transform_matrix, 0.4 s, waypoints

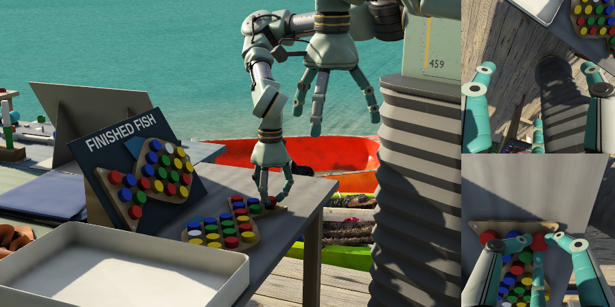R 289 -366 41, 0 0 -100, -3 100 0, 23, tips 0 -19 146, 18 10 146, -16 9 146. L 452 -7 340, 0 0 -100, 0 -100 0, 142, tips 0 82 147, 71 -41 147, -71 -41 147. Base. Camera 1198 739 601, -56 -78 -30, -81 58 -1
right matrix: -1.000 -0.028 -0.005 0.289 -0.028 1.000 0.000 -0.366 0.005 0.000 -1.000 0.041; gripper: 0.023; thumb: 0.000 -0.019 0.146; index: 0.018 0.010 0.146; middle: -0.016 0.009 0.146
left matrix: 1.000 0.000 -0.002 0.452 0.000 -1.000 0.002 -0.007 -0.002 -0.002 -1.000 0.340; gripper: 0.142; thumb: 0.000 0.082 0.147; index: 0.071 -0.041 0.147; middle: -0.071 -0.041 0.147
base: 0.000 0.000 0.000

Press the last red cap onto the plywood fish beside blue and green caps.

right matrix: -1.000 -0.028 -0.004 0.289 -0.028 1.000 0.000 -0.366 0.004 0.000 -1.000 0.010; gripper: 0.008; thumb: 0.000 0.004 0.133; index: -0.010 -0.006 0.127; middle: 0.012 -0.008 0.126
left matrix: 1.000 0.000 -0.002 0.452 0.000 -1.000 0.002 -0.006 -0.002 -0.002 -1.000 0.340
